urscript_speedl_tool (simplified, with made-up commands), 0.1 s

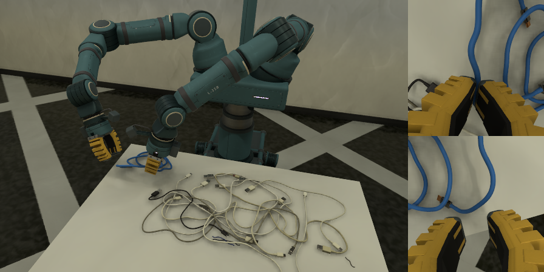R -270 541 741, 38 87 -32, -33 -19 -92, 25. L -133 549 693, -29 96 2, 14 2 99, 0. Camera 611, 2 53 85, 100 -3 0

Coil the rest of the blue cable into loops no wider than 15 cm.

right: speedl(in_tool([0.017, 0.009, 0.029, -0.21, 0.15, 1.58]), a=5)
right: rq_move(185)
left: speedl(in_tool([0.000, 0.000, 0.000, 0.00, 0.00, 0.00]), a=5)
left: rq_move(255)
